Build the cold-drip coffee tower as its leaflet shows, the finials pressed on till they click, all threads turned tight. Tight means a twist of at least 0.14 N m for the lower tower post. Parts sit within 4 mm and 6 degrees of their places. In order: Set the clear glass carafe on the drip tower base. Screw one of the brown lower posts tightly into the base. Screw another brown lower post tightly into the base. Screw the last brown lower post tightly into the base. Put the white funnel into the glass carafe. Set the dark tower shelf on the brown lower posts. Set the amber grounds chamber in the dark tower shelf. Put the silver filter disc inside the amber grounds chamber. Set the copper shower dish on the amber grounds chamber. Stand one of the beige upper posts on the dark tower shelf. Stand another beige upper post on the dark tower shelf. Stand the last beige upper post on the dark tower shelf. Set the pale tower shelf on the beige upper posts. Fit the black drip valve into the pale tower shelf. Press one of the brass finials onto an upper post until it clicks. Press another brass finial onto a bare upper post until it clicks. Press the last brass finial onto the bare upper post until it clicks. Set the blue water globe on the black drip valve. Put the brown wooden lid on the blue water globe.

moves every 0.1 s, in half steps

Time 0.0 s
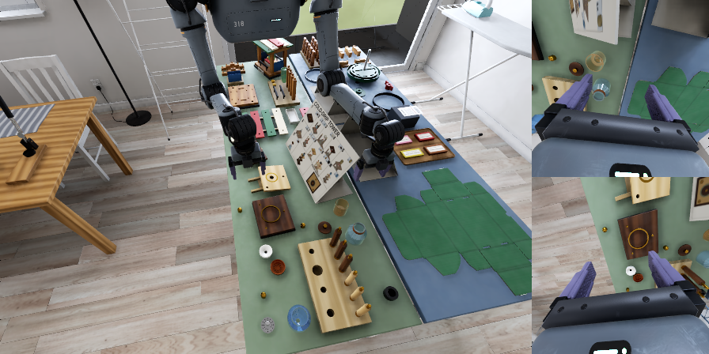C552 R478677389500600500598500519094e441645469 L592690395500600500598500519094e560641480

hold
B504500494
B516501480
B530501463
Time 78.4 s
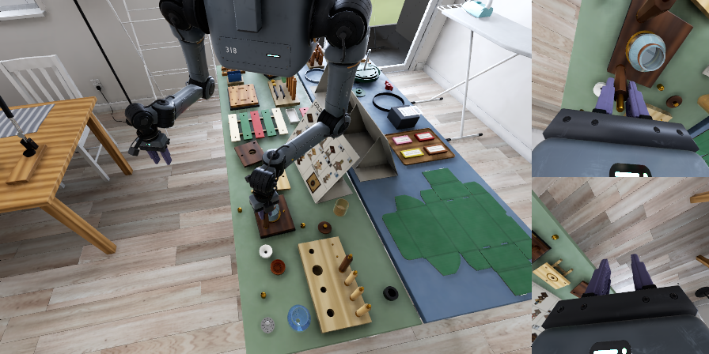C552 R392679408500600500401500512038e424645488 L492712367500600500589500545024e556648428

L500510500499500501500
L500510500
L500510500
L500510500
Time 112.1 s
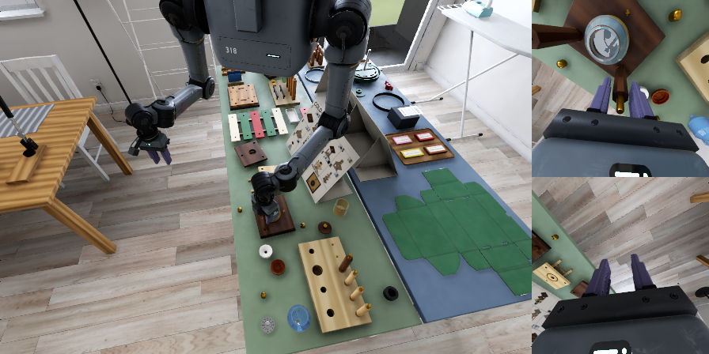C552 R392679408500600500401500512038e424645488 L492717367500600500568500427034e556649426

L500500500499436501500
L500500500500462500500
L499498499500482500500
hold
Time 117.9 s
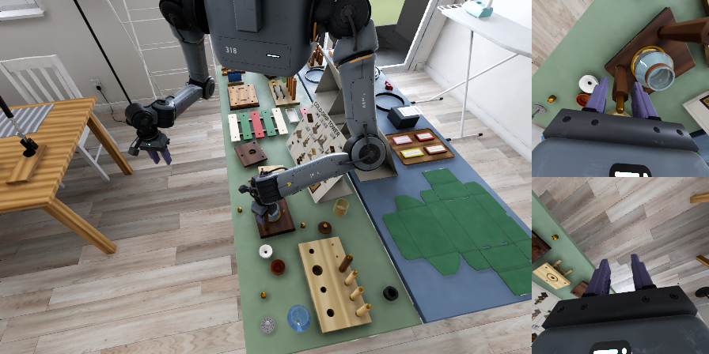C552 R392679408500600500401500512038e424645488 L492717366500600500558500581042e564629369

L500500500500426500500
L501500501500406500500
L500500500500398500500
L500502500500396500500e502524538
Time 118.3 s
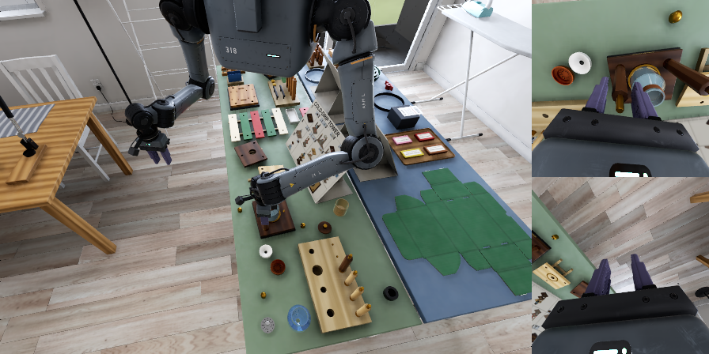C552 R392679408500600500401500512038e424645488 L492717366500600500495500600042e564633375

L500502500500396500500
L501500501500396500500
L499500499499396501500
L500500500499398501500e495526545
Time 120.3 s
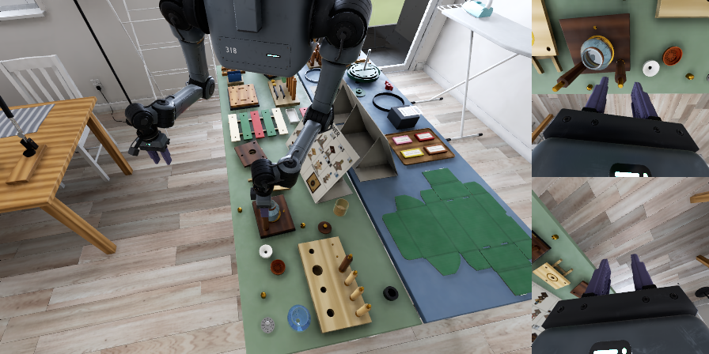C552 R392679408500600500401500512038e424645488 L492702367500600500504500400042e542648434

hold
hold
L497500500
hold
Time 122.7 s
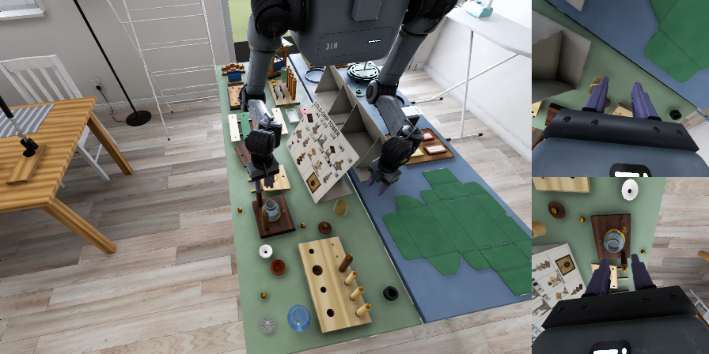C552 R493679376500600500408500461038e480645460 L600701389500600500556500417042e610648472

hold
hold
hold
hold
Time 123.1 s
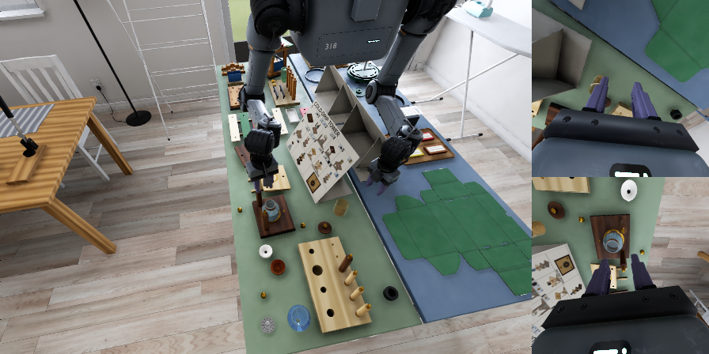C552 R491679375500600500408500461038e480645460 L599701388500600500556500417042e610648472

hold
R509500494500492500504
R519500486500482500500
R537500472500468500500
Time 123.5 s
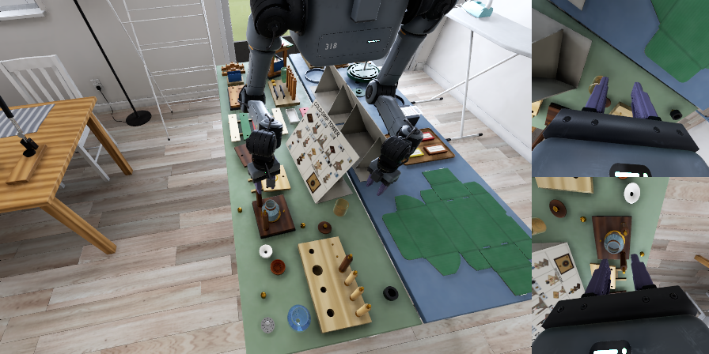C552 R493679374500600500411500455038e480645459 L599701388500600500556500417042e610648472

R555500460500450500500
R573500448500434500500
R585500439500422500500
R590498434500416498500
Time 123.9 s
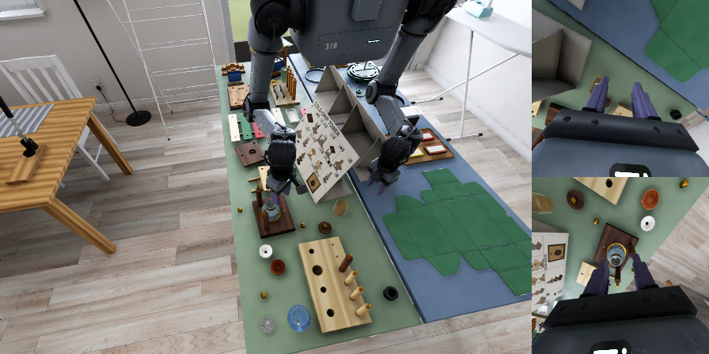C552 R509679363500600500442500419042e486648445 L599701389500600499556499417042e610648472

R590498434500414498500
R590500434500412498500
R590500434500412498500
R590500435498412498500
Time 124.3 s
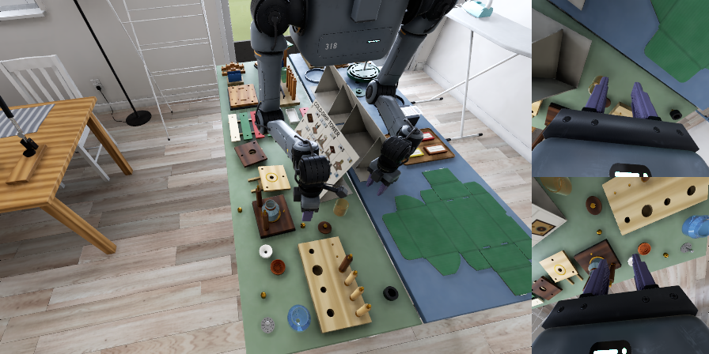C552 R529679348500600501506501400042e499648429 L599701388500600499556499417042e610648472

R590498435498412500500
R590500434500414500500
R590502434500416498500
R583518441500422498500
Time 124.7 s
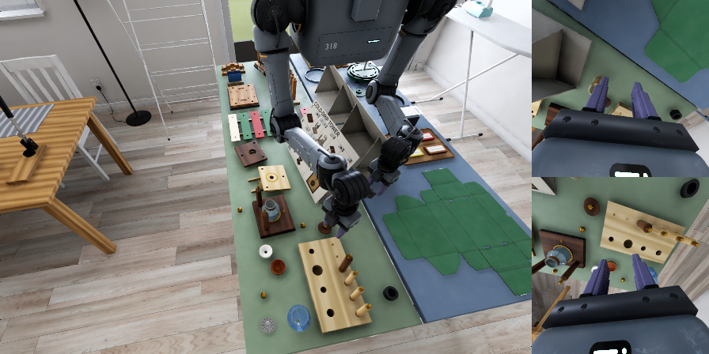C552 R549679333500600500567501426042e513643414 L599701388500600499556499417042e610648472

R575536447500432498500
R557558459500448498500
R539572471498466498500
R519562486498482498500
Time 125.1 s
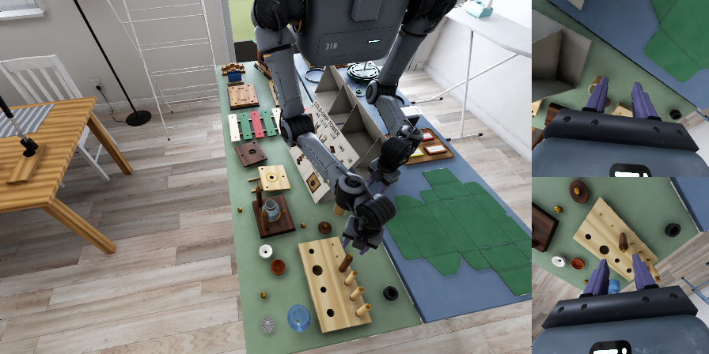C552 R562691323500600500592500460042e520636403 L599701388500600499556499417042e610648472

R505538495
R500520498500500500500
R498508500
hold
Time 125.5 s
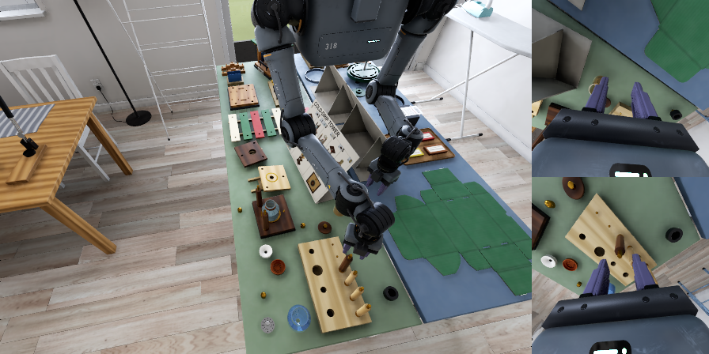C552 R563696323500600500593500463042e521636402 L599701388500600500556499417042e610648472

hold
hold
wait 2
R498498500
hold
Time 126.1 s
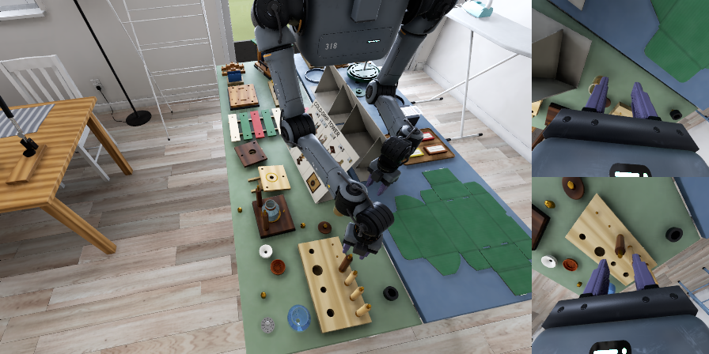C552 R563696323500600500593500462042e520636402 L599701388500600500556500417042e610648472

hold
hold
R500508500
R502518500
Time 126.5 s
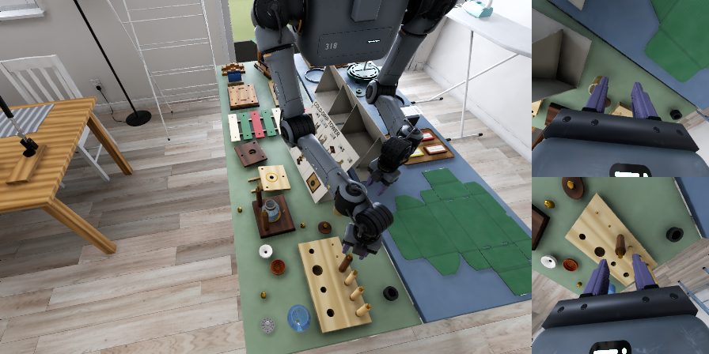C552 R563696323500600500593500462042e520636402 L599701388500600500556500417042e610648472

R502530502
R500540502
R500548502
R500552500
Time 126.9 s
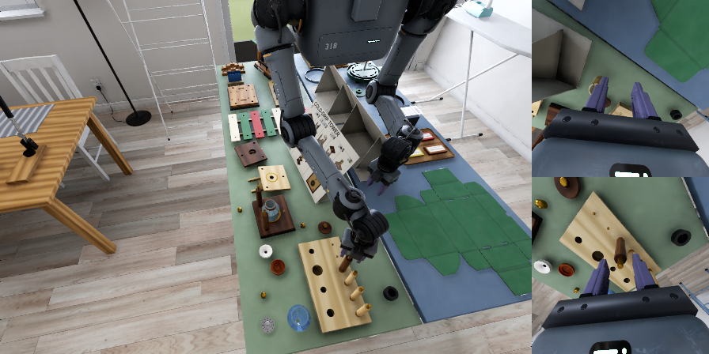C552 R563706323500600500593500462042e520635401 L599701389500600500556500417042e610648472

R500550500
R500546500
R502532500498500498500
R500520500
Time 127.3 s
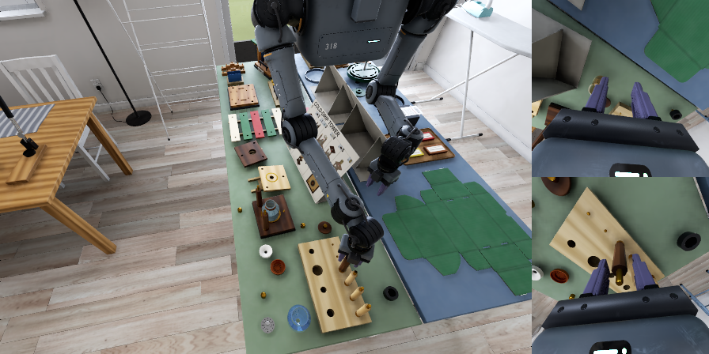C552 R563715323500600500593500462042e521633399 L599701388500600499556499417042e610648472

hold
R500502500
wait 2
R500500500500500500460
R500500500500500500460
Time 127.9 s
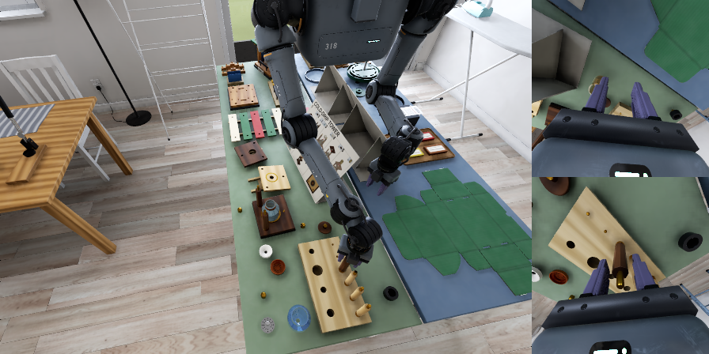C552 R563716323500600500593499462042e521633399 L599701388500600500556500417042e610648472

R500500500500500500460
hold
R500500500500500500470
hold
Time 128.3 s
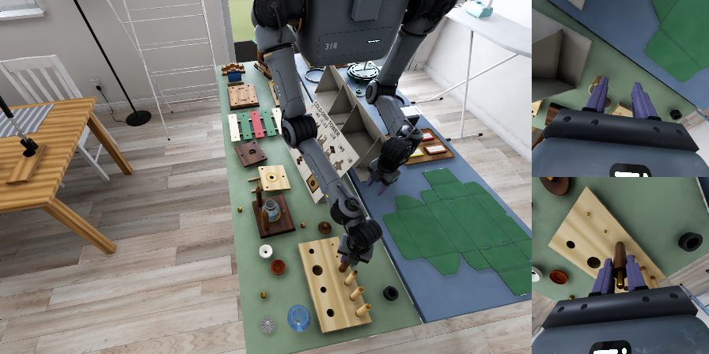C552 R563716323500600500593500462024e521633399 L599701388500600500556500417042e610648472

hold
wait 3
R500486500
R500470500
R500456500
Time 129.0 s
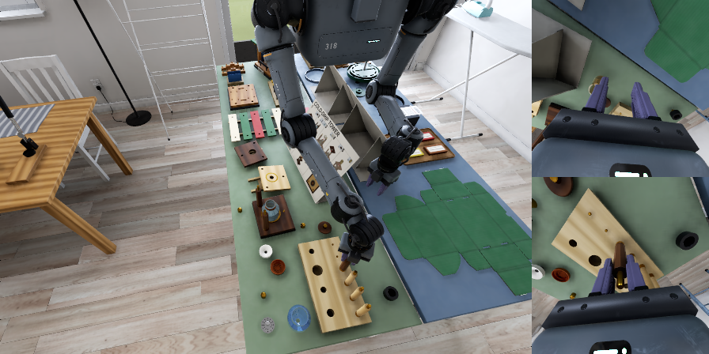C552 R563713323500600499593499462024e521634400 L599701389500600500556500417042e610648472

R497450503500498500500
R485464517500492500500
R473484535500484502500
R455496555502476502500
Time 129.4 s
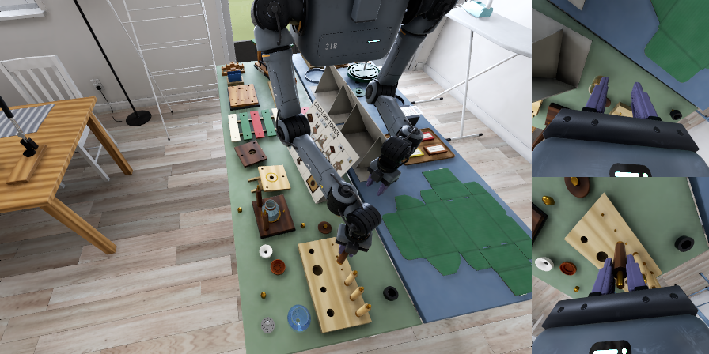C552 R559705329500600499596500471024e517639406 L599701389500600500556500417042e610648472

R441500570502468500500
R430502585500462500500
R425502590500458500500
R426500592502456500500
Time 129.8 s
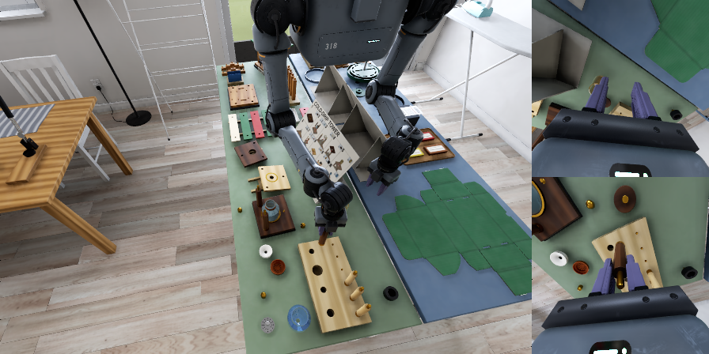C552 R543705347501600499600499500024e508647427 L599701389500600500556500417042e610648472

R426500592502454502500
R426502592500452502500e486506595
R426502592500454500500e494498595
R426500592502456500500e498492597
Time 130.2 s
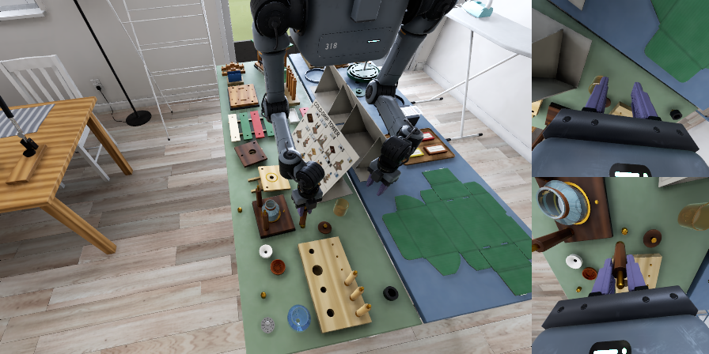C552 R527705368500600499593500536024e504649449 L599701388500600500556500417042e610648472

R427500589502460502500e502486594
R435500579500466502500e503484579
R447502567500470500500e506484564
R463502545502478500500e505488544
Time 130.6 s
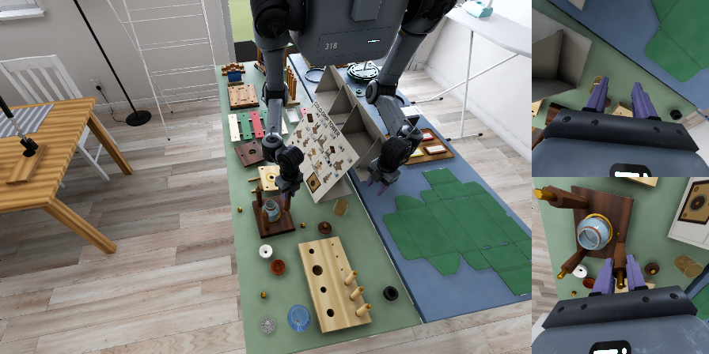C552 R513705385500600500581500558024e504645468 L599701389500600500556500417042e610648472

R479504527502488500500e501492524
R492512510500494500500e485498507
R497518503e473502498
R498512500e483502498
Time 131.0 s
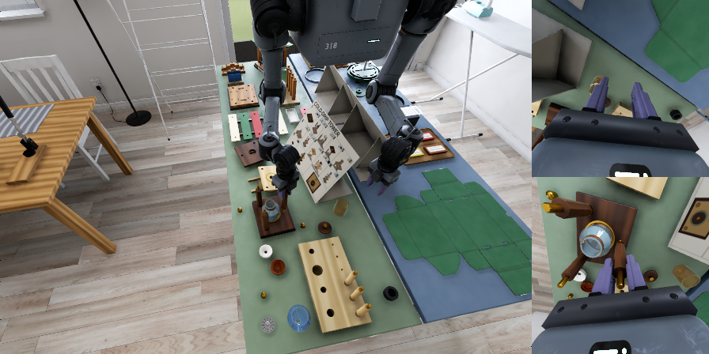C552 R511708387500600500579500562024e501644471 L599701388500600500556500417042e610648472

Re496502499
hold
hold
R500500500
R500504500
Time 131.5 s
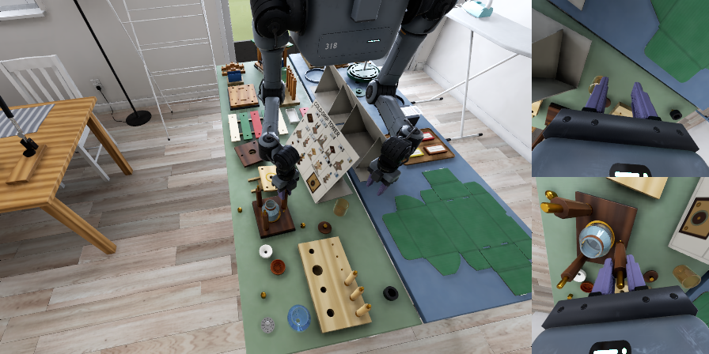C552 R511708387500600500579500562024e501644470 L599701388500600500556500417042e610648472

R500510500
R500510500
R500510500
R500512500
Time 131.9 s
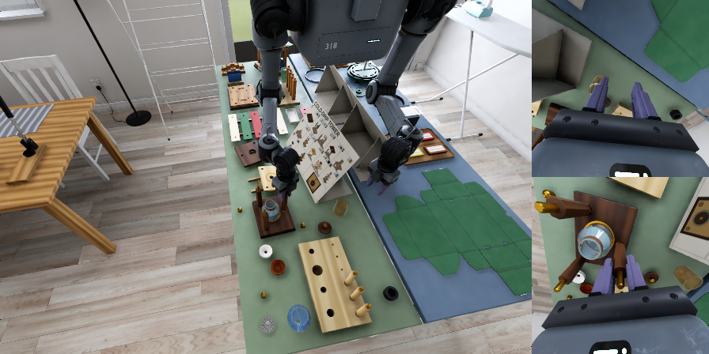C552 R511710387500600500579500562024e498644470 L599701388500600500556500417042e610648472

R500510498
R500510498
R500510500
R498510502
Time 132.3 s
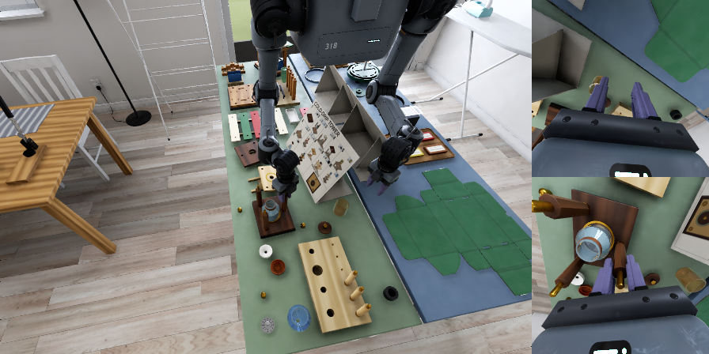C552 R511713387500600500579500562024e494645469 L599701388500600500556500417042e610648472

R500510500
R502512500
R500510500
R498508500
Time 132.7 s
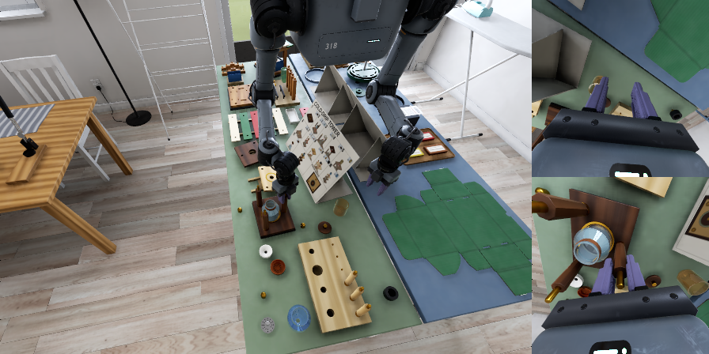C552 R511715387500600500579500562024e491644468 L599701388500600500556500417042e610648472

R500506500
hold
hold
R500498500
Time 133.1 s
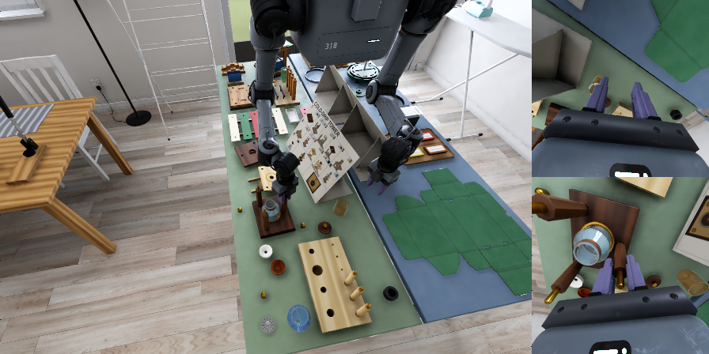C552 R511715387500600500579500561024e490644468 L599701389500600500556500417042e610648472

hold
hold
hold
hold
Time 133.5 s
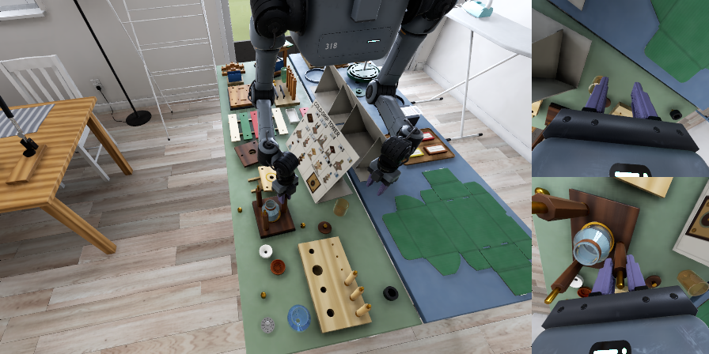C552 R511715387500600500579500562024e490644468 L599701388500600500556500417042e610648472

hold
R500500498502510500500
R500502498502526498500
R500504500500548500500
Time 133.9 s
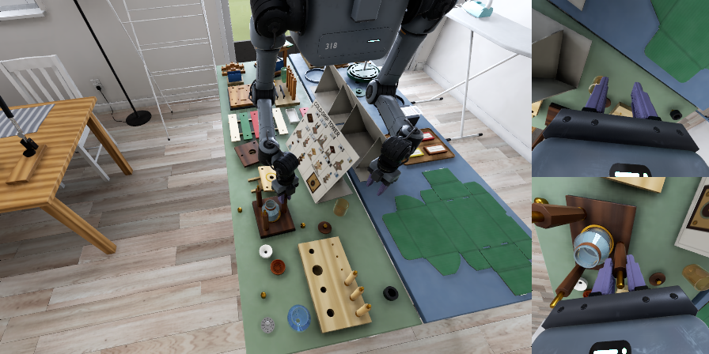C552 R511715387500600500587500550024e491644469 L599701389500600500556500417042e610648472

R500506500500570500500
R500504500500584500500
R500504500502590500500
R500504500502592498500
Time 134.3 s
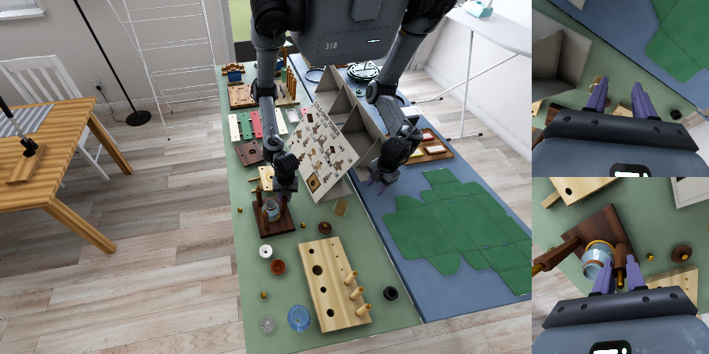C552 R511715387500600500599500488024e492643472 L599701389500600500556500417042e610648472

R500502498500594500500
R500502498500592500500
R500502498500592500500
R500502498500594500500
